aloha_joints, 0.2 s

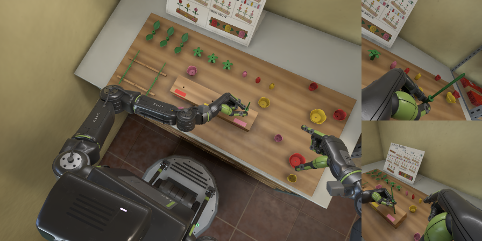R joints 83 88 -66 107 122 -62 9, 419 -318 277, -9 53 -84, 95 30 8, 72, tips 15 -12 123, 16 105 124, 6 44 74, -10 40 66, -22 39 60. L joints 55 22 -79 110 2 -51 147, 487 -125 128, 20 -92 -33, -96 -25 14, 0, tips 16 -35 125, 17 -51 125, 6 -44 69, -10 -41 62, -21 -40 56. Torso joints 380. Base. Camera 231 -142 1017, 12 22 -97, 49 -86 -14
[0.957, 0.387, -1.380, 1.914, 0.030, -0.889, 2.561, 0.00, 0.016, -0.035, 0.125, 0.017, -0.051, 0.125, 0.006, -0.044, 0.069, -0.010, -0.041, 0.062, -0.021, -0.040, 0.056, 1.444, 1.538, -1.146, 1.865, 2.123, -1.086, 0.155, 0.75, 0.015, -0.012, 0.123, 0.016, 0.105, 0.124, 0.006, 0.044, 0.074, -0.010, 0.040, 0.066, -0.022, 0.039, 0.060, 0.380, 0.000, 0.000, 0.000]

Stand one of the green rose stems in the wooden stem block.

[0.926, 0.385, -1.382, 1.895, -0.001, -0.868, 2.564, 0.00, 0.016, -0.042, 0.123, 0.017, -0.050, 0.124, 0.006, -0.044, 0.069, -0.010, -0.041, 0.062, -0.021, -0.040, 0.056, 1.444, 1.537, -1.146, 1.864, 2.122, -1.086, 0.155, 0.75, 0.015, -0.012, 0.123, 0.016, 0.106, 0.124, 0.006, 0.044, 0.074, -0.010, 0.040, 0.066, -0.021, 0.039, 0.059, 0.380, 0.000, 0.000, 0.000]
